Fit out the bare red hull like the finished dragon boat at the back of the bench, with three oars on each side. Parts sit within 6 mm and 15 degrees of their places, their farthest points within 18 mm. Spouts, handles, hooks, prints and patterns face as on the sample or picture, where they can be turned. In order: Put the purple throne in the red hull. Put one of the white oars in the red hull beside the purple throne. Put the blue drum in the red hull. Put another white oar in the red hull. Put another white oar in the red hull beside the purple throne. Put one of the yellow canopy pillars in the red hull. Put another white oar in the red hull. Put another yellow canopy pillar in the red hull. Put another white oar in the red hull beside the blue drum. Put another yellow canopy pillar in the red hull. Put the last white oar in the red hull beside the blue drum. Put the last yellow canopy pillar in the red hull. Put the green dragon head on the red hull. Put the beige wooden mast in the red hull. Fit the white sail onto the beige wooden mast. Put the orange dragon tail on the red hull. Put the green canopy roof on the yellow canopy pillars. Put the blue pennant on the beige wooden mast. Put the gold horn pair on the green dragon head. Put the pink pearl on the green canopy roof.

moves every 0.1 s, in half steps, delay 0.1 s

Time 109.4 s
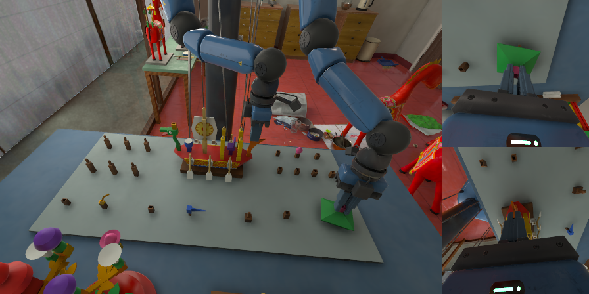C544 R531603367500600500493500400002e475541423 L590624319493598480594500465013e570538400

R499510502500500500513
R499506502
R499504502 L501494498
R500500500 L500484500
L499470502
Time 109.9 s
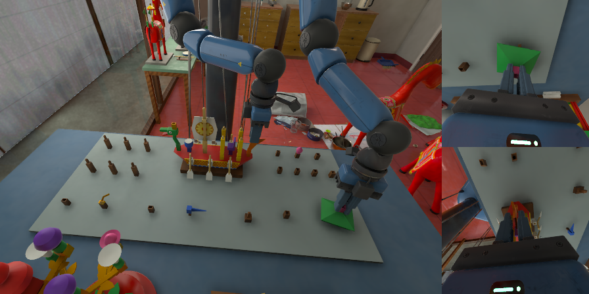C544 R531604367500600500493500400015e475541424 L590624318493598481594500465013e570538401

R499494502 L493458505
R499484502 L481450513500498500500
R499472502 L467450522
R496462499 L454454528500496500500
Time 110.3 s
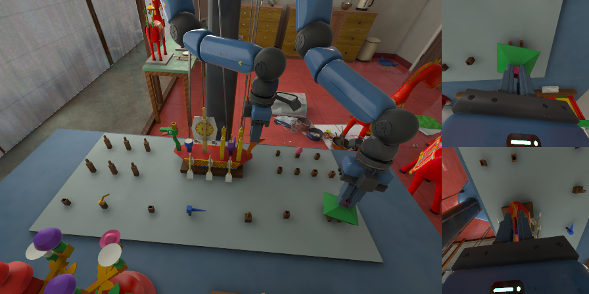C544 R531601367500600500493500400015e474541424 L587614320493598480594500465013e566542408

R488458495500500500510 L445458535500494500500
R464468487 L440462538500494500500
R439482478501500498500 L439466539500494500500
R417494470500500497500 L439468539502492501500
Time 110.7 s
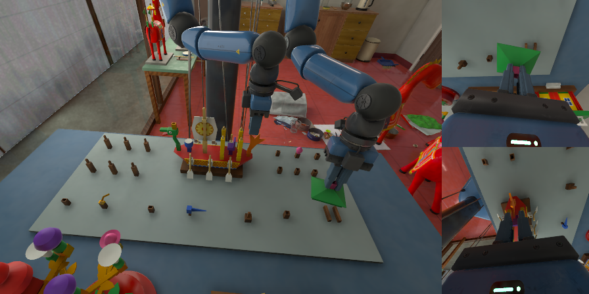C544 R525593365500600500493500400015e471543424 L575605328494598480595499469013e560546419

R404498464498500496500 L439470539500492503500
R400502462500500494500 L437470538500494500500
R400502462500500494500 L439468539500494500500
R403502462500500494500 L440468538502494501500
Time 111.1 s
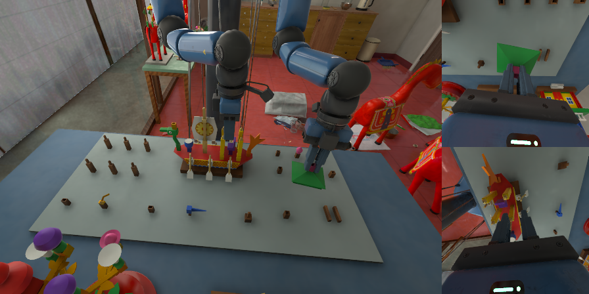C544 R505593357504600500493500400025e461545426 L561598337495598480597499475013e556548429

R403502462498500496500 L439470539502492501500
R403500462498500496500 L440470541500492500500
R403502462500500494500 L442468539500494500500
R401502464500500494500 L439468539502494501500
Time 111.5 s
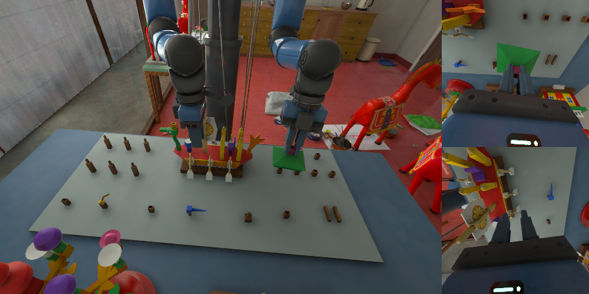C544 R483593349509600500493500400025e454545425 L548591346497598480598499480013e555549437

R403500462498500496500 L439470539502494501500
R403500462498500496500 L440468538499492502500
R403502462500500494500 L439468539499492502500
R401502464500498494500 L439470539502494501500
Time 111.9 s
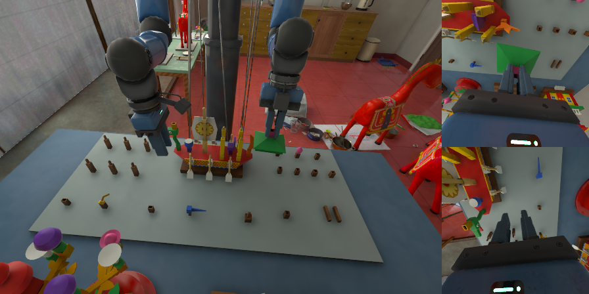C544 R461594340514599499493500400025e448544419 L535584354497598479599500486013e555549442

R401500461498498496500 L439474539502494501500
R401500461498500496500 L439482539500494500500
R403500462500500494500 L440490538500494500500
R401502464 L450504533502496501500
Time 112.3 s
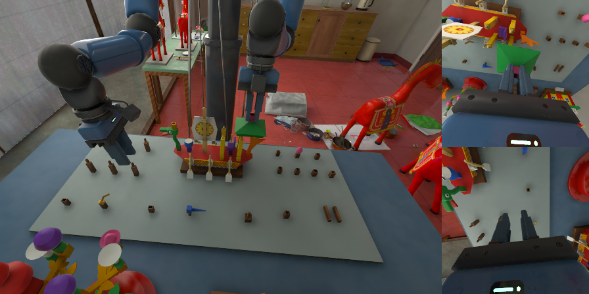C544 R439594332518598499494500400025e440540410 L521579363499598479600500491013e555549443

R406504465500500497500 L459516525
R419506468 L475526516
R435510474498500499500 L488532508
R458514484 L496526505
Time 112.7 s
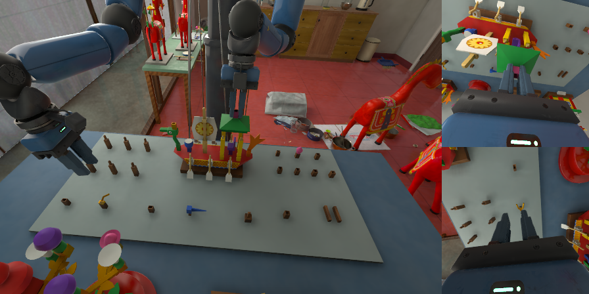C544 R420596325521598499494500400025e431533400 L514584368498598480600500492013e556549444

R481516494 L500516503
R496510499 L502506501
hold
hold
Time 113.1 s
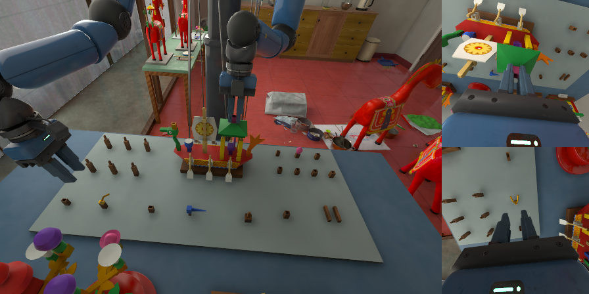C544 R416598323521598499494500400025e430531399 L513587368498598480600500492013e557549445

hold
L498502499500498500500
L497506500
L499508502
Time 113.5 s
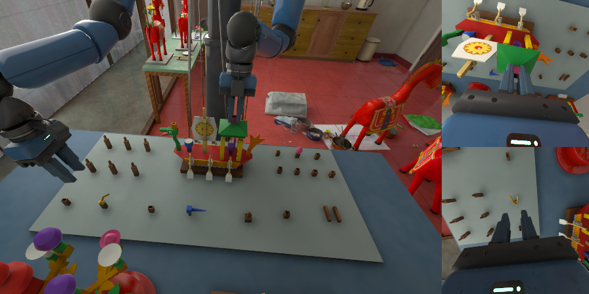C544 R416598323521598499494500400025e430531399 L513587368498598480600500493013e557549445

L502510501
L502510501
L500510500
L500510500
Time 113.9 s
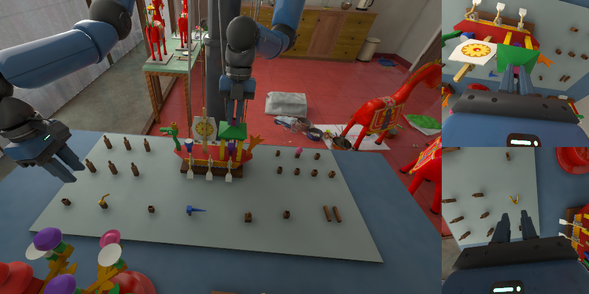C544 R416598323521598499494500400025e430531399 L513590368498598480600500493013e557549445

L500510500
L500508500
hold
hold
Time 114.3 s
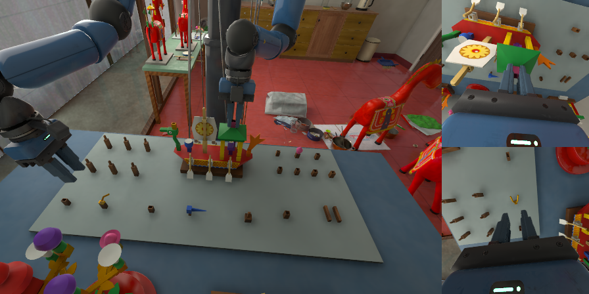C544 R416598323521598499494500400025e430531399 L513591368498598479600500493013e557549446

L500502500501500498512
hold
hold
L500502500500500500500
